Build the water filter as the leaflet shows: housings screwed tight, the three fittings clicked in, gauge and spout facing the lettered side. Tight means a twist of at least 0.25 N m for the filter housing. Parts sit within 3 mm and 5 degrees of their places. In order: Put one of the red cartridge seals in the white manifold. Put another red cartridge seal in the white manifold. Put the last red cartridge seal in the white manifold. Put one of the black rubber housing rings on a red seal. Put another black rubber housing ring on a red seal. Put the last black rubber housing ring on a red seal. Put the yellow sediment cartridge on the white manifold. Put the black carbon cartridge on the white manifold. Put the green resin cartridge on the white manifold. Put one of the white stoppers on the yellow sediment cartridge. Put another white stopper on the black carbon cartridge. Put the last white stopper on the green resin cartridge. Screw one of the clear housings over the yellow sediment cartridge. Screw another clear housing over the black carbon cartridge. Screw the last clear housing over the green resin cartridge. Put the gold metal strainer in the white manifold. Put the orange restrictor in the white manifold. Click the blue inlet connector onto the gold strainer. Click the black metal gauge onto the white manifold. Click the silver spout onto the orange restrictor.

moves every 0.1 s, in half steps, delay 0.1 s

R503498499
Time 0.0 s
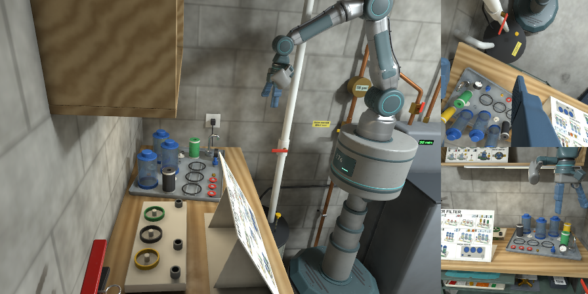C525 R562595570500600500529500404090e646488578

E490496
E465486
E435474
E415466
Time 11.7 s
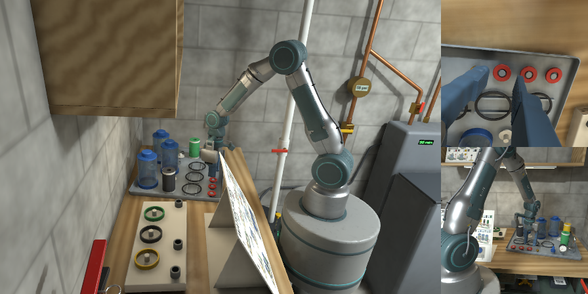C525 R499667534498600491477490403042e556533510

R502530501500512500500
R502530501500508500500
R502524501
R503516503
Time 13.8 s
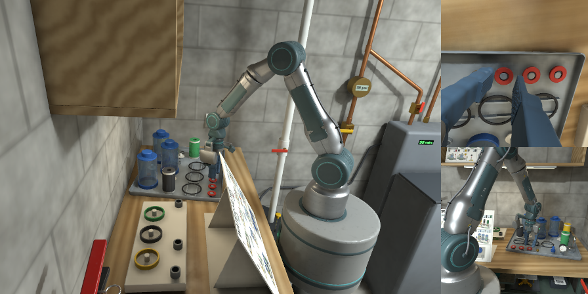C525 R499670535497599490470489405034e555534511

hold
hold
hold
R502496499
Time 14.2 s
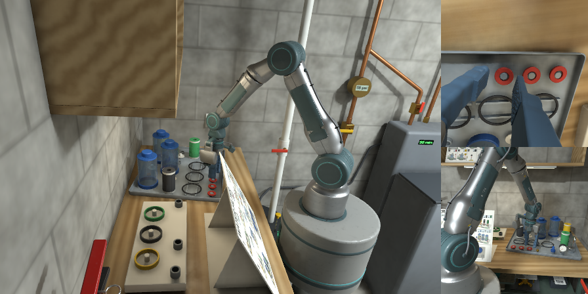C525 R499670535497599490470489405042e555534511

R501488496
R500480494
R501484496
R501494497
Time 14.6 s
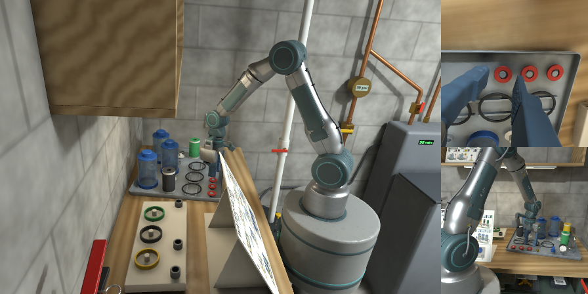C525 R499667534497599490470489405042e557533510

hold
hold
R500508500501508502500
R498522501501514502500
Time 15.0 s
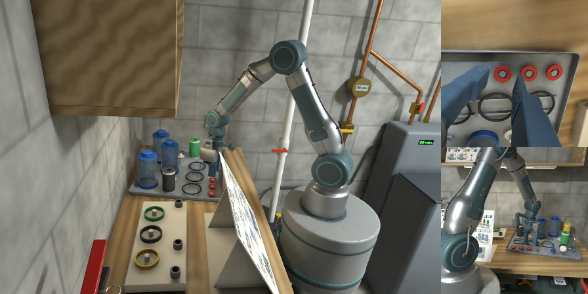C525 R499668535497599490468489406042e556533510

R498532501502514499500
R500534500502510499500
R502526499
R504516500
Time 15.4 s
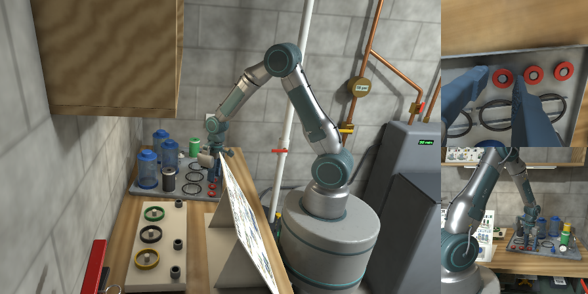C525 R499675535496600491461490408042e552536512

R503506501
hold
hold
R502498499500500500492
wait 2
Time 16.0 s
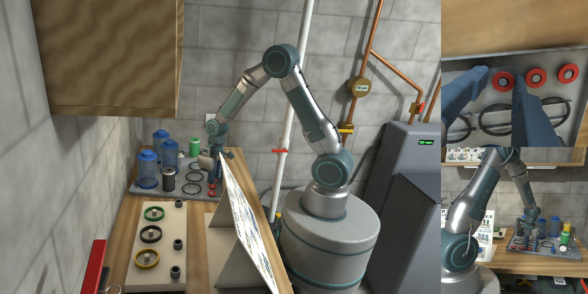C525 R499676535496600491461490408042e552537513

hold
R501496497500500500497
R501488497
R502476499
